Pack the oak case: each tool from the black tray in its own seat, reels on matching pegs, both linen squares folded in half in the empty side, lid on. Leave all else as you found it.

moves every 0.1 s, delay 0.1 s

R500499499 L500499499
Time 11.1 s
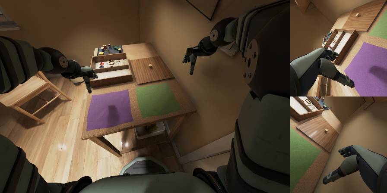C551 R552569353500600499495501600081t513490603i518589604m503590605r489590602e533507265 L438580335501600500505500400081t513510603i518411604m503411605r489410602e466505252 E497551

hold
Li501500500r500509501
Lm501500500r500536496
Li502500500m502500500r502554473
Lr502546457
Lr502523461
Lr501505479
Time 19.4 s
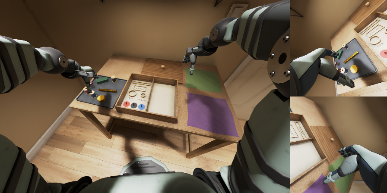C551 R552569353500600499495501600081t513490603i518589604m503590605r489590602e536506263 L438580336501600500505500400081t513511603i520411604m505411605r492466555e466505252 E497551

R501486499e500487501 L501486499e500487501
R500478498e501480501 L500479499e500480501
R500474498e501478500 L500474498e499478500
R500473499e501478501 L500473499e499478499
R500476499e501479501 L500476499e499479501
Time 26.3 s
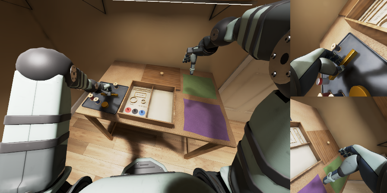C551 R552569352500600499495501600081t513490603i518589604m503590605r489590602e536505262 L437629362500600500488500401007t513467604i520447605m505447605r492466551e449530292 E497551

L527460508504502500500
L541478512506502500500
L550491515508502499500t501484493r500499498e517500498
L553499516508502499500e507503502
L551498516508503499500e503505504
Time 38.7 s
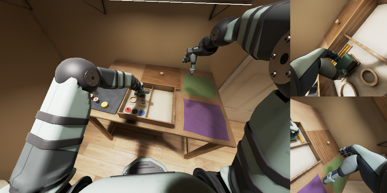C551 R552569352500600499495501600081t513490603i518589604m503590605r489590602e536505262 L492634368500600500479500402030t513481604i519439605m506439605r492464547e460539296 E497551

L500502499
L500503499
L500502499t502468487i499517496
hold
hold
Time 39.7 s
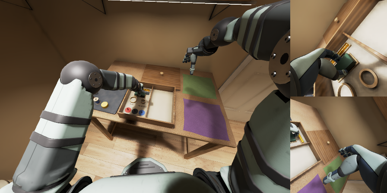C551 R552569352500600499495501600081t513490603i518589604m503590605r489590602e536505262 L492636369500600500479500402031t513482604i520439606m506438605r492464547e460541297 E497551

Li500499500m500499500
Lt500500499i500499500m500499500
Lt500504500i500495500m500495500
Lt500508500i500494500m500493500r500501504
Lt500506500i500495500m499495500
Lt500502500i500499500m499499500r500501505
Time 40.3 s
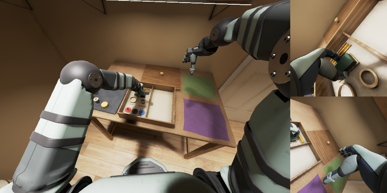C551 R552569352500600499495501600081t513490603i518589604m503590605r489590602e536506262 L491636369500600500480500402046t513490604i520432606m506431605r492465550e460541297 E497551

L500493498r500501505
L500481498m500502500
L498466498
L496453498t500499500r500500501
L485455493t500503500i500497500m500497500
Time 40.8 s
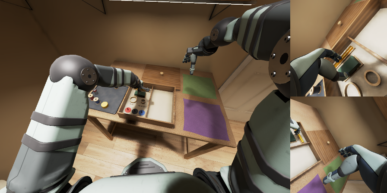C551 R552569352500600499495501600081t513490603i518589604m503590605r489590602e536506262 L491627368500600500479500402044t513489604i520432606m505432605r492466555e460536294 E497551

L468470486t500507500i500493500m500493500
L454486480m500493500
L447495478t500505500
L446498478
L448499478
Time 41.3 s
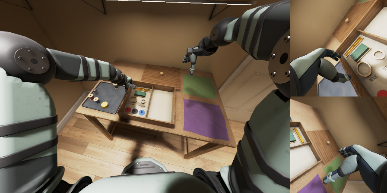C551 R552569352500600499495501600081t513490603i518589604m503590605r489590602e536506263 L471615361500600500479500402057t513496604i520426606m505426605r492466555e447522286 E497551

L448499477
L448500477
L448500477500500500500
L447500478
L454508481
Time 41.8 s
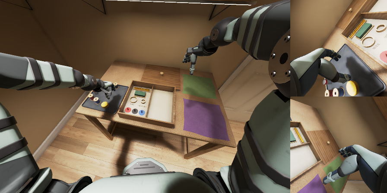C551 R552569352500600499495501600081t513490603i518589604m503590605r489590602e536506263 L444616349500600500479500402058t513496604i520425606m505425605r492466555e428517277 E497551

L466522485
L481531491
L492531496500500500500
L499521499
L500509499
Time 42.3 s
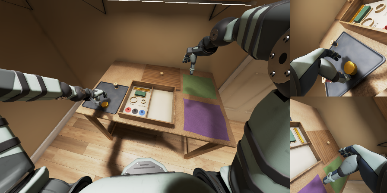C551 R552569352500600499495501600081t513490603i518589604m503590605r489590602e536506263 L431628344500600500479500402058t513496604i520425606m505425605r492466555e416523276 E497551

hold
hold
L501499499
hold
hold
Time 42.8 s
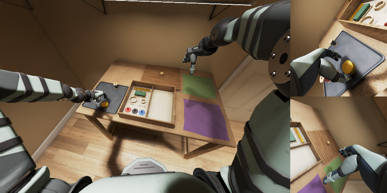C551 R552569352500600499495501600081t513490603i518589604m503590605r489590602e536506263 L431629344500600500479500402058t513496604i520425606m505425605r492466555e415525278 E497551

hold
hold
L501506499
L501513498
L501517498
L501514499
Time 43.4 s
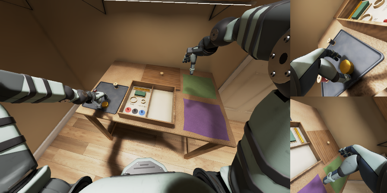C551 R552569352500600499495501600081t513490603i518589604m503590605r489590602e536506263 L431633344500600500479500402058t513496604i520425606m505425605r492466555e415526280 E497551

L501508499
hold
hold
Lt500497500m500502500
L500500499t500494500i500503500m500505500
Lt500494500
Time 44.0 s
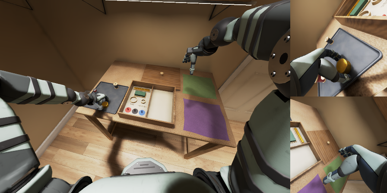C551 R552569352500600499495501600081t513490603i518589604m503590605r489590602e536506263 L431636344500600500479500402057t513495604i520425606m505426605r492466555e415529282 E497551

Lt500494500i500503500m500505500
Lt500495500i500503500m500505500
Lt500496500i500504500m500505500
Lt500496500m500505500
Lt500496500i500504500m500506500
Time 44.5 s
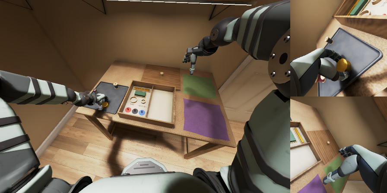C551 R552569352500600499495501600081t513490603i518589604m503590605r489590602e536506263 L431636344500600500479500402043t513488604i520431606m505434606r492466555e415529282 E497551

Lt500501500i500505500m500500499
hold
Li500506500
Li500503500
Lt500491499i499504499m500504500
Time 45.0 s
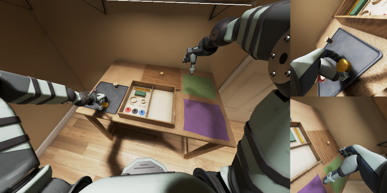C551 R552569352500600499495501600081t513490603i518589604m503590605r489590602e536506263 L431636344500600500479500402042t513489604i520436606m505434605r492466555e415529282 E497551

Lt501482498i499506499m500508499r500500498
L501497499t502476495i499510498m500510498
L501487499r500500497
L500475499t502478495i499513497m500511497
L500460499r500500498
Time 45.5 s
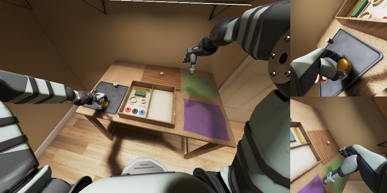C551 R552569352500600499495501600081t513490603i518589604m503590605r489590602e536506262 L431631344500600500479500402037t513486604i521436606m506435605r492466552e415526279 E497551

L503451500r500500498
L515452502499500500500m499511497r500500498e512477479
L528461506e519482489
L541478510r500500498
L550491513
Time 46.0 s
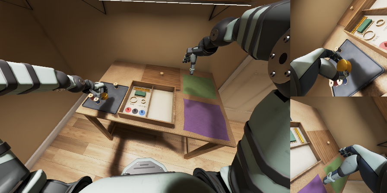C551 R552569353500600499495501600081t513490603i518589604m503590605r489590602e536506263 L441611347500600500479500402037t513486605i521437605m505436605r492466550e424515271 E497551

L555499514
L555500513r500499498
L554499512501500500500
L552501512
L546510511
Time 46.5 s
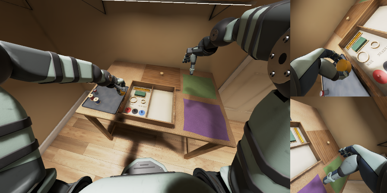C551 R552570352500600499495501600081t513490603i518589604m503590605r489590602e536506263 L467611353500600500479500402037t513486605i521437605m505436605r492465547e439516278 E497551

L536522508r500499500
L521533505
L507539501
L500536499
L499527499
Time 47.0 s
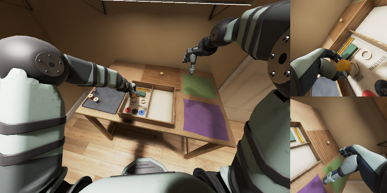C551 R552570352500600499495501600081t513490603i518589604m503590605r489590602e536506263 L480626356500600499479499402037t513486605i521437605m505436605r492464547e451525287 E497551

L499514499
hold
hold
hold
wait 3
L500500500501500501500
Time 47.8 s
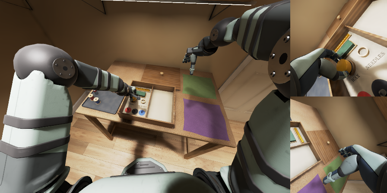C551 R552569352500600499495501600081t513490603i518589604m503590605r489590602e536506263 L480631356500600500479500402037t513486605i521437605m505436605r492464547e452529291 E497551

L500501501501500503500
L501503501501500503500
L501504500
L500504500
L499504499
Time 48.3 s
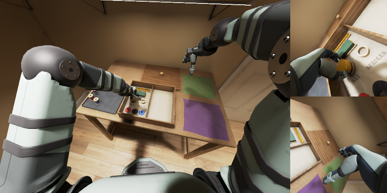C551 R552570352500600499495501600081t513490603i518589604m503590605r489590602e536506263 L480633357497600501479500402037t513486605i521437605m505436605r492464547e454530292 E497551

L499503499
L499504499
L500504500
L500504499
L500503499
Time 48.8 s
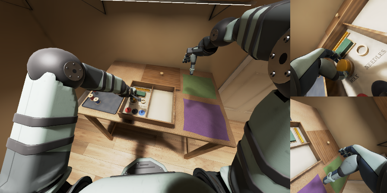C551 R552570352500600499495501600081t513490603i518589604m503590605r489590602e536506263 L480635357497600501479500402037t513486605i521437605m505436605r492464547e454532293 E497551

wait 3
Lt501488498i499506499m500506499
Lt500501500i500501500m500501500
Li500499500m500499500
hold
Lt500499500i500499500m500499500
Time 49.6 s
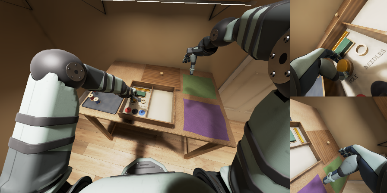C551 R552569352500600499495501600081t513490603i518589604m503590605r489590602e536506263 L480636357497600501479500402041t513489605i521436605m505435605r492464547e454532293 E497551

Lt500501500i500499500m500499500
Lt500504500i500494500m500495500
Lt500506500i500493500m500494500r500501504
Lt500504500i499494500
Lt500501500i499498500m500498500r500501505
L500493499r500501505
L500481499m501498500
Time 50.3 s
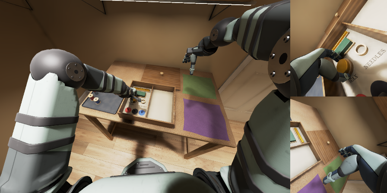C551 R552569352500600499495501600081t513490603i518589604m503590605r489590602e536506263 L480636357497600501479501402052t513494605i520429605m505430605r492465551e454532293 E497551

L498466499m500499500
L495452500r500500501
L483455502500503500500t500497500i500503500m500504500
L465470506499508500500t500495500i500505500m500505500
L450487509499511499500
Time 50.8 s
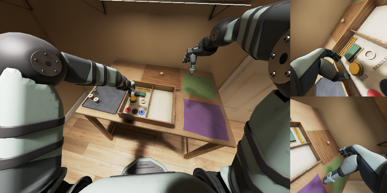C551 R552569352500600499495501600081t513490603i518589604m503590605r489590602e536506263 L477619358497600502478501403051t513492605i520430605m505429605r492466555e450522285 E497551

L443496512499512499500t500498500i500501500m500501500
L442500511499512499500t500492499i500504499m500504499r500500499
L443499511500512499500t500498500i500501500m500501500r500500501
L445499510500512499500t500493499i500504499m500504499r500500499
L444499510500512499500t500502500i500499500m500499500r500500501
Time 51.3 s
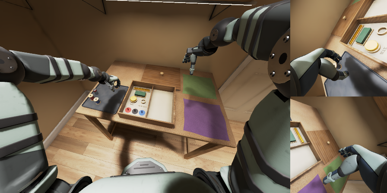C551 R552569352500600499495501600081t513490603i518589604m503590605r489590602e536506263 L446616364499600501456500410037t513485604i520435605m505435605r492466555e425526285 E497551

L444500511500512499500
L445499512500511499500m500498501
L447501512499511499500
L448505511499512499500
L458513507500510500500
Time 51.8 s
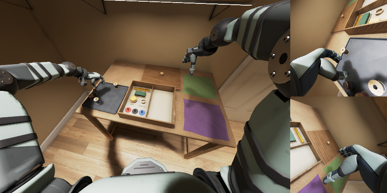C551 R552569352500600499495501600081t513490603i518589604m503590605r489590602e536506263 L419616370500600500440500420040t513486604i520435605m505434605r492466556e412538287 E497551

L477519503
L492517501
L500507500
hold
hold
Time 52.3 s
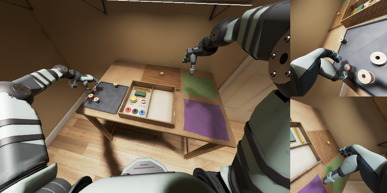C551 R553569352500600499495501600081t513490603i518589604m503590605r489590602e536506262 L407623372500600500433500426040t513487604i520435605m505434605r492466556e407552290 E497551

hold
hold
hold
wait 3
L502499498
hold
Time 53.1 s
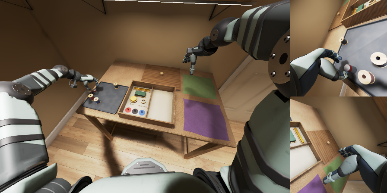C551 R552569352500600499495501600081t513490603i518589604m503590605r489590602e536506263 L407623372500600500433500426040t513487604i520435605m505434605r492466556e407552290 E497551

hold
hold
L500504498
L499510497
L499514497
L500515498
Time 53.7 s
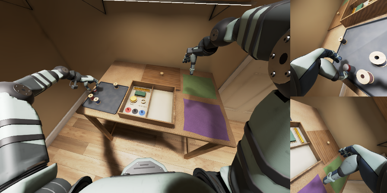C551 R552569352500600499495501600081t513490603i518589604m503590605r489590602e536506263 L407625372500600500433500426040t513487604i520435605m505434605r492466556e406553290 E497551

L501513499500500500500
L501511499
L501506499
hold
hold
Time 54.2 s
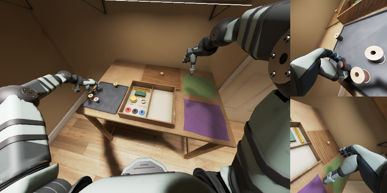C551 R552569352500600499495501600081t513490603i518589604m503590605r489590602e536506262 L406632371500600500433500426040t513487604i520435605m505434605r492466556e406557291 E497551

Lt500498500i500501500m500502500
Lt500495500i500505500m500505500
Lm500505500
Lt500496500m500505500
Lt500496500i500504500m500505500
Li500504500m500505500
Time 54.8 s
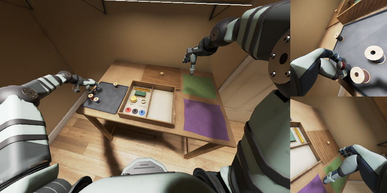C551 R552569352500600499495501600081t513490603i518589604m503590605r489590602e536506262 L407632371500600500433500426030t513482604i520439605m505439605r492466556e406557291 E497551

Lt500497500m500505500
Lt500497500i500504500m500505500
Lt500496500i500504500m500505500
Lm500505500
Lt499501500i500504500m500500499
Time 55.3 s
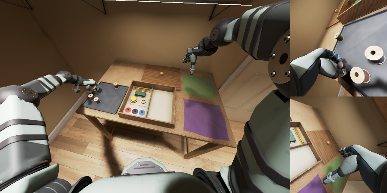C551 R552569352500600499495501600081t513490603i518589604m503590605r489590602e536506262 L407632371500600500433500426020t513478604i520445605m505446606r492466556e406557291 E497551

Li500504500m500500499
Li500504500
Lt500495499i499500500m500502500
Lt501489498i499501499m500505499r500500498
hold
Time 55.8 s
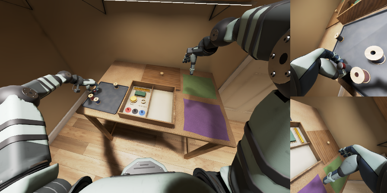C551 R552569352500600499495501600081t513490603i518589604m503590605r489590602e536506263 L407632371500600500433500426019t513478604i519447605m505446605r492466555e406557291 E497551

L501497498t501490498i500504499m500505498r500500497
L501487498t501489497i500505498m500506497
L501475499i499506498r500500498
L501461499t501488497m500507497r500500498
L503452498i499505499r500500498
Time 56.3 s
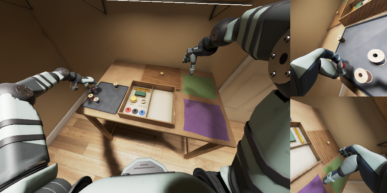C551 R552569352500600499495501600081t513490603i518589604m503590605r489590602e537506262 L407626371500600500433500426017t513477604i520448605m505447605r492466552e406554290 E497551

L513451495500498500500r500500498
L526459493500496500500
L540475491500493500500r500500498
L549490489499492501500r500499498e522467491
L553498487499491501500e524472492
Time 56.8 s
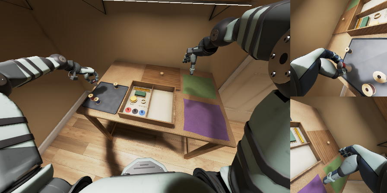C551 R552569352500600499495501600081t513490603i518589604m503590605r489590602e536506263 L422607368500600500440500420017t513477604i520448605m506447605r492466549e414532284 E497551

L553499487500491500500r500499498
L552499488500491500500t501486496i499506498m499508497
L552499488500492500500t501485496i499507498r500499499
L554499488500492500500t501486496i499506498
L553500488500491500500t501485496i499507498
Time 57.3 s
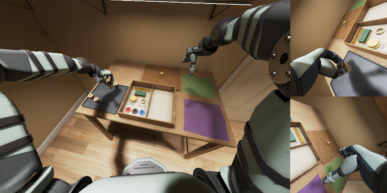C551 R552569352500600499495501600081t513490603i518589604m503590605r489590602e536506263 L447606363500600499452500412017t513477604i520448605m505447605r492465547e425522281 E497551

L553499488500491501500t501484495m500508497
L552500488500491501500t501483495m500509497
L553499488501491500500
L553500488501491500500
L552499489500492500500i499508497
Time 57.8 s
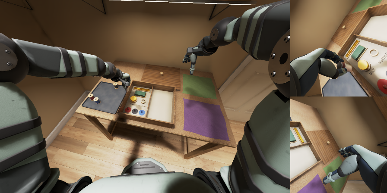C551 R552569352500600499495501600081t513490603i518589604m503590605r489590602e536506263 L475606357500600500467500406017t513477604i520448605m505447605r492464547e443517279 E497551

L551501489500492500500
L543511491501493500500
L533523492501494500500
L518534495e512520519
L506539498e500523524
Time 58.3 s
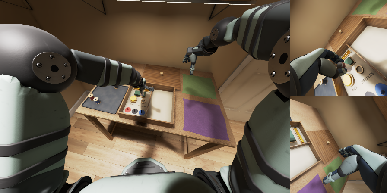C551 R552569352500600499495501600081t513490603i518589604m503590605r489590602e536506263 L497613353500600500479500402016t513477604i520449605m505447605r492464547e462519280 E497551

L499536499e498522522
L499526499e498517516
L499513498e497511510
L500504498
hold
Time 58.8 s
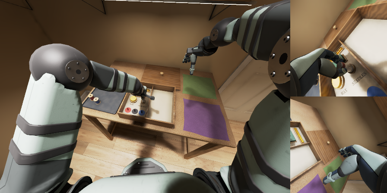C551 R552570352500600499495501600081t513490603i518589604m503590605r489590602e536505262 L498627353500600500479500402016t513477604i520449605m505447605r492464547e462528288 E497551

hold
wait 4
L499499499
L498499499
hold
L498499499
